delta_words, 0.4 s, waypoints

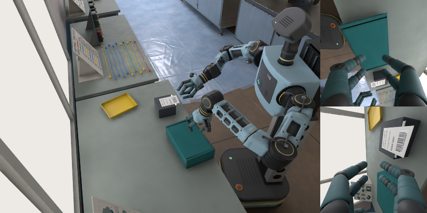R 74 872 1036, -85 41 -34, 38 91 15, 25, tips 18 -21 131, 19 21 131, -19 21 131, -19 -21 131. L 121 843 747, -24 95 21, -96 -21 -17, 35, tips 19 26 131, 19 -25 131, -19 -26 131, -19 25 131. Base. Camera 1820, -4 68 73, 100 6 0

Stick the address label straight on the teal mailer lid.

R left 1 near 1 tipaway 0 open 1t500500500i500500500m500500500r500500500 L near 1 tipright 1 close 1t500500501i500500501m500500500r500500501 B470495423
